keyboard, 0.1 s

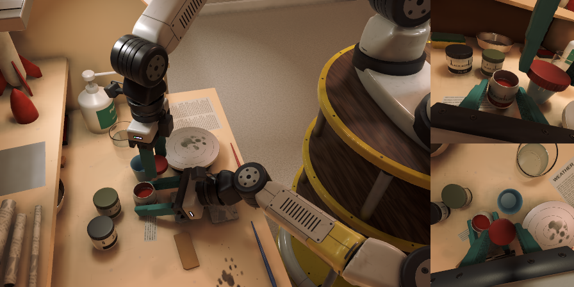R -127 606 536, 0 100 0, 24 0 97, 52. L -154 685 494, -92 37 14, 15 0 99, 58. Camera 706, 1 71 70, 100 -1 0

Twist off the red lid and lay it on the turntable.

R> d13 f1 w19 x10 L> l1 z7
